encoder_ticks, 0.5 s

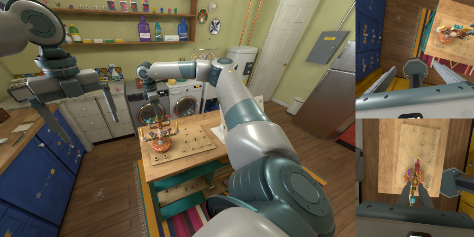R joints 109 49 -106 93 -81 95 -23, 625 -377 274, -6 -13 -99, -90 43 0, 26. L joints 114 8 -84 91 -66 99 -94, 519 -63 429, 0 0 -100, 0 -100 0, 128. Torso joints 797. Camera 121 -62 677, 59 -55 -59, -68 -73 0
3287,2605,836,3103,1124,3126,1790,26,3342,2140,1095,3085,1295,3169,981,128,797

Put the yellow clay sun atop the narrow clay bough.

3351,2677,837,3050,1125,3198,1665,26,3342,2139,1095,3084,1295,3169,981,128,797
